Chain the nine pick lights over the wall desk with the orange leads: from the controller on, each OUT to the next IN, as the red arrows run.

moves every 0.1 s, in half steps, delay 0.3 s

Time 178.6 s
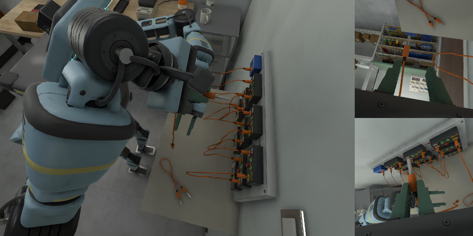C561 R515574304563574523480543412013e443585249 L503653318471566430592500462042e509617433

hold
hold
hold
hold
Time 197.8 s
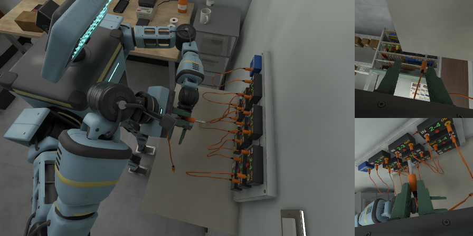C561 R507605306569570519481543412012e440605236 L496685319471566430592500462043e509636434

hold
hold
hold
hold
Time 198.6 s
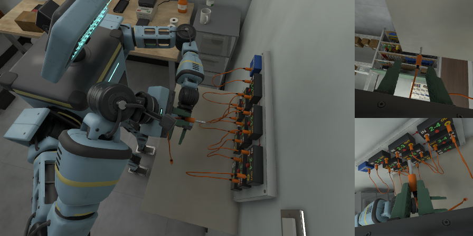C561 R507605306569570519480543412012e440605236 L496685319471566430592500462043e509635434

hold
hold
hold
hold
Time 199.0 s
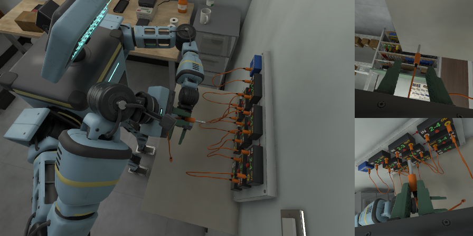C561 R507605306569570519480543412012e440605236 L496685319471566430592500462043e509636434

hold
hold
hold
hold
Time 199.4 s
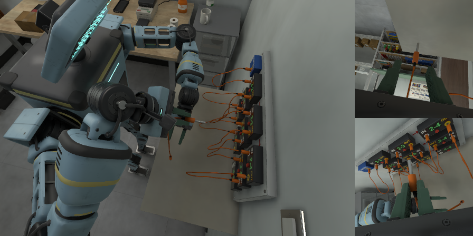C561 R507605306569570519480543412012e440605236 L496685319471566430592500462043e509636434

hold
hold
hold
hold
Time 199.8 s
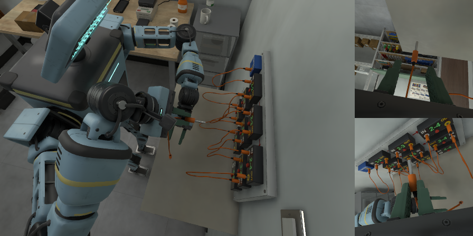C561 R507605306569570519480543412012e440605236 L496685319471566430592500462043e509636434

hold
hold
hold
hold
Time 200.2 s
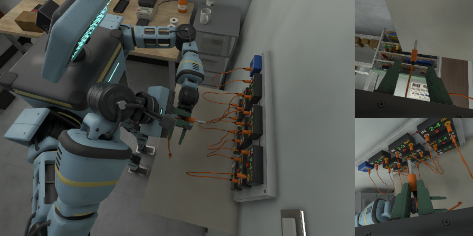C561 R507605306569570519480543412012e440605236 L496685319471566430592500462043e509636434

hold
hold
hold
hold
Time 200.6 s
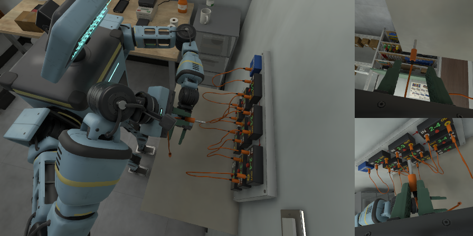C561 R507605306569570519480543412012e440605236 L496685319471566430592500462043e509636434

hold
hold
hold
hold
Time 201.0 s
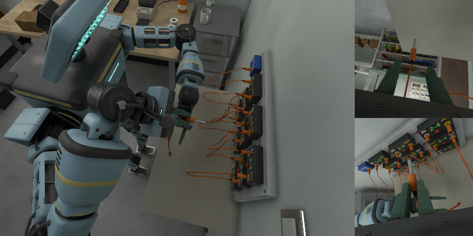C561 R507605306569570519480543412012e440605236 L496685319471566430592500462043e509636434

hold
hold
hold
hold
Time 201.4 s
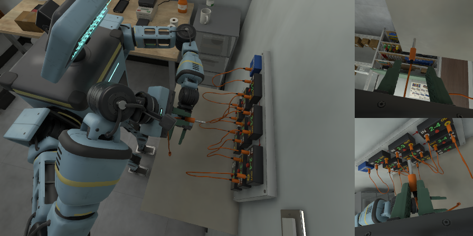C561 R507605306569570519480543412012e440605236 L496685319471566430592500462043e509636434

hold
L491520478497500507500
L480540457496500511500
L477546452497500507500
L481536455
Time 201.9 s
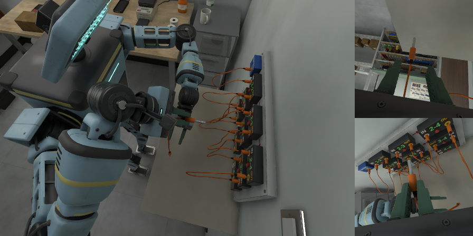C561 R507604306569570519481543412012e440605236 L495686318470565430592501462043e509637432

L484528467
L489520478498500500500
L496510491
hold
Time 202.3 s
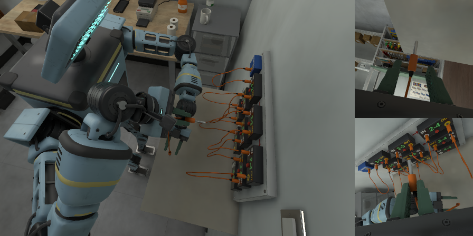C561 R507605306569570519480543412012e440605236 L491694309468563429592504462043e509643425

hold
L500500500500500500460
L500500500500500500460
L500500500500500500460
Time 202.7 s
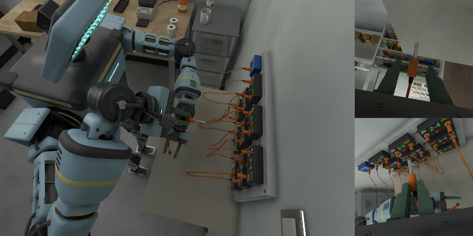C561 R507605306569570519481543412012e440605236 L490696307468562428592504462043e508645422

L500500500500500500473
hold
hold
hold
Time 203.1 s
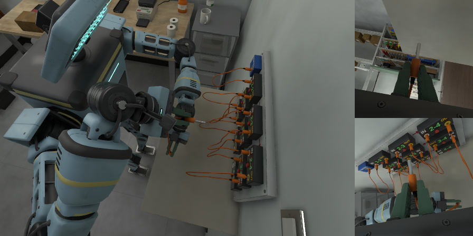C561 R507605306569570519480543412012e440605236 L490696307468562428592504462013e508645422

hold
R497530488506500499500 L507502513501504485500e507472505
R495562477512500497500 L516502525502508471500e509454510
R493574471514500497500 L521502528503508467500
R494570473514500497500 L521500528502508465500
R494572475512500499500 L519502530502510465500
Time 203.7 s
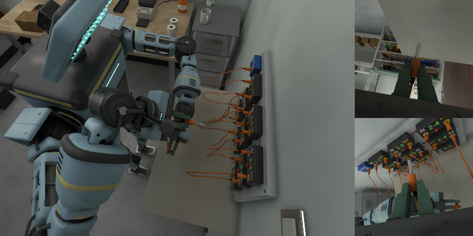C561 R507609304569569521481546413012e439607234 L491696309471564429592497460013e509643422

R494572475512498499500 L519502530503510467500
R494572475512498497500 L519502530503508467500
R495574477514500497500e438536479 L519502530503508467500
R496574481514500497500e441530483 L519502529503510467500e500508529
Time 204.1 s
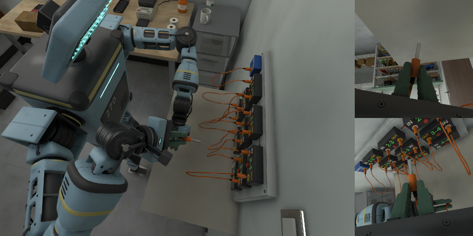C561 R505625298571565527482554418012e428620226 L495696315485571432585474454013e510633425

R496576484512500497500e446528488 L521502528501510467500e498528535
R496574491512500497500 L523502528501508467500e496532536
R497576495514500497500 L523500528500508465500e495530532
R497578497514500499500 L520504526502508465500e495534532
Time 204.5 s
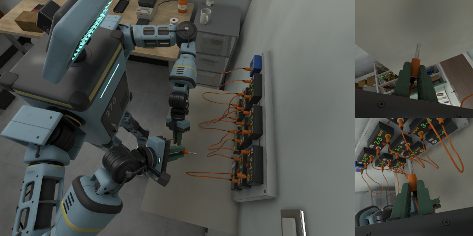C561 R504642293572560534483563424012e415628222 L500697322499575433572454448013e510629430

R497576503512500497500 L522500524503508467500e495536530
R500576508512500497500 L524498523503508467500e492532528
R501576514512500497500 L524502523503510467500
R504574519510500498500 L523498521500510465500
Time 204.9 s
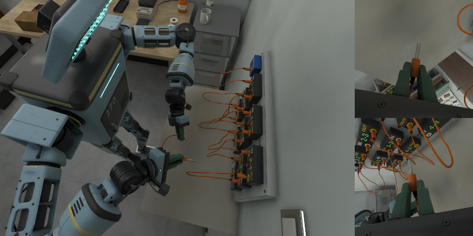C561 R504660292574555540485571431012e405635220 L505697328516573433552436443013e509638439

R508574525508500500500 L525498521500508465500
R514572526 L526498517501508467500
R519570529502500500500 L527496512503508467500e498502511
R526568531 L527494508503508467500e499500506
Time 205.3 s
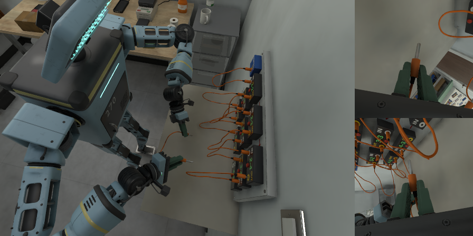C561 R504677296574551544486576436012e407642221 L510697333530567432530426440013e507642444

R534564531 L527490502502510465500e499504504
R547550524 L527490494500510465500e500508498
R561538515 L532492487501508467500
R571526506 L551500470500506475500
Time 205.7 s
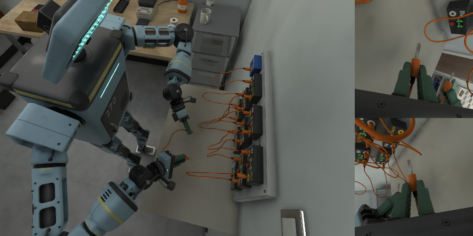C561 R509690302574550545486576437012e413650223 L516696335541560431509423437013e507642446

R576516499e556504522 L571512453500504484500e507510457
R577512495e556494522 L580522447500502492500e506508447
R573510496e554492522 L581526449e506506445
R561508496e546494520 L570524455e504506448
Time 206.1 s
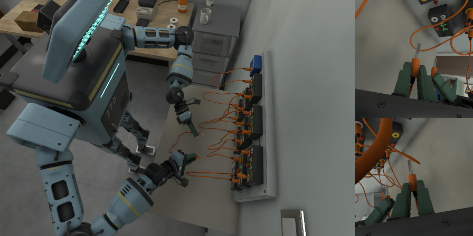C561 R523698305574550545486576437012e425657229 L525695330549551429489423437013e507644443

R549506497e535494517 L556520465500500500500e502506456
R526502498e521496510 L530510481e500504475
R508498500e507498503 Le501500494
hold
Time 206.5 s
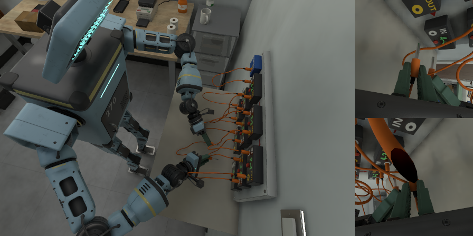C561 R538700304574550545486576437012e436656233 L541700319550550429486423437013e509646432

hold
hold
hold
R500502500
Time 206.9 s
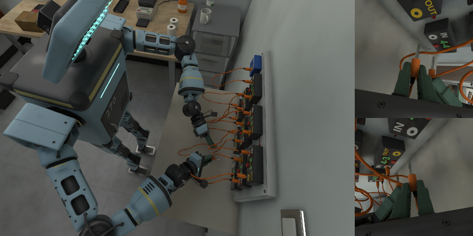C561 R540700304574550545486576437012e439656235 L544701318550550429486424437013e509646429

R500502500
R500502500
hold
hold
hold
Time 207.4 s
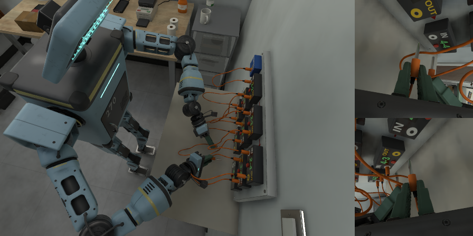C561 R540701304574550545486576437012e439656235 L544701318550550429486423437013e509646429

R527512485 L531512503
R555520473500502500500 L563520504500502498500
R560514476 L566516499e499498480
R548504485 L550504493e500488475
R535500490 L535496492
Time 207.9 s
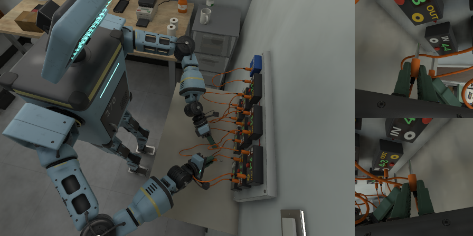C561 R543702302574550544486576437012e440655235 L548702318550550429486424437013e509647428

R527502492 L525502494
R525500494 L525500494
R525500494e530464516 L526500496
R524502497500500502500e536456521 L525500494
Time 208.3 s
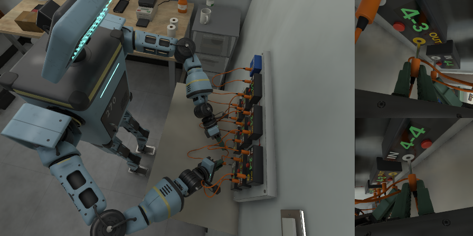C561 R553704299575550544486576437012e449650239 L558704317549549428485423437013e509646424

R527500494 L528500496
R533502492 L536498494
R540502489 L536500494
R537504493 L539500493
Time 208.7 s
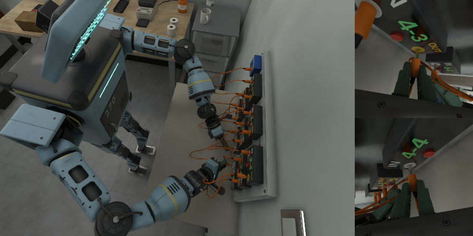C561 R557703298574550545486577438012e457639244 L563704316549550428485423437013e508644419

R535502492 L536500494
R527502494 L534500494
R529502491 L532498495
hold
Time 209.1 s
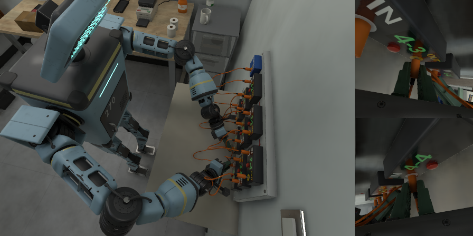C561 R562703297574550545486577437013e462632250 L566704315548550428485423438013e508643417

L532498495
hold
hold
R518504496 L520500497
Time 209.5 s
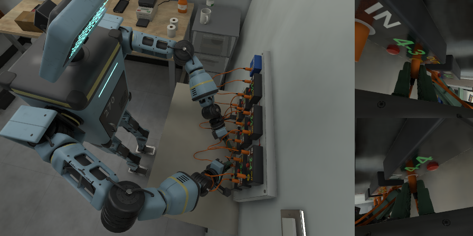C561 R562703297573551545486576437012e465629253 L566704315548550428486424437013e508642415

R508504498499504496513 L508500500499496496512
R505502497 L506500501
L500504498
hold
hold
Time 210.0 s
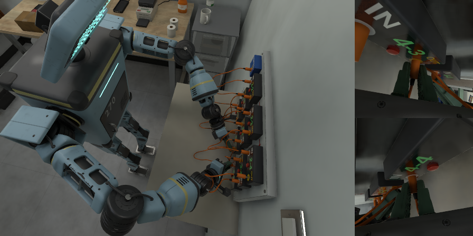C561 R562703296574550544486576437025e462633249 L567703315549550428486423437024e509643417

hold
hold
hold
hold
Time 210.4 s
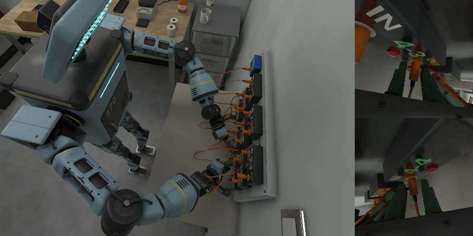C561 R562703296575550544486576437025e462634249 L567704315550549429485424437025e508644417

hold
R500498502
hold
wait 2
R480498503 L483498508
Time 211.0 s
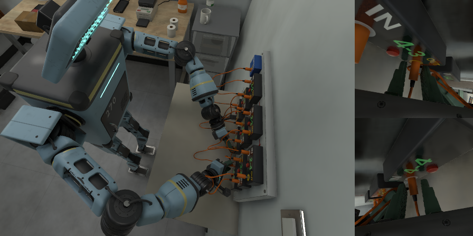C561 R562703297575550544486576437025e462634249 L567704315550549428485424437025e508644417

R460494505e443564449 L464496514
R452492497e442554454 L455494517e503500540
R455488500e449538465 L457490516
R447494502e445536467 L452494521
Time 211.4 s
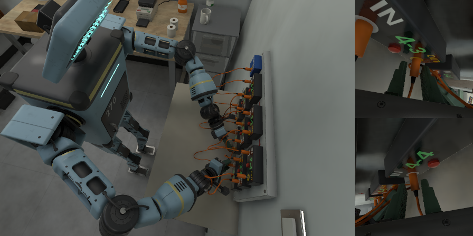C561 R559703297574551544485576437025e459637246 L565704316550549429486424437025e508644418

R423490503 L429490529
R400484502 L406484538
R388482503 L394486541e494506563
R390482505 L397484542e493502557
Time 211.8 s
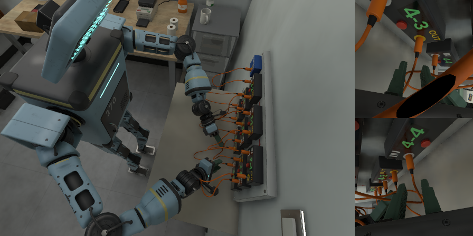C561 R548701297575550544486576437025e447648237 L554702320550549429485424437025e509645427

R393488498 L404488549e489506558
R404492483502500500500 L420492555e485508559
R434502464 L459502561500500502500e481504562
R465510455 L493508557e482500557
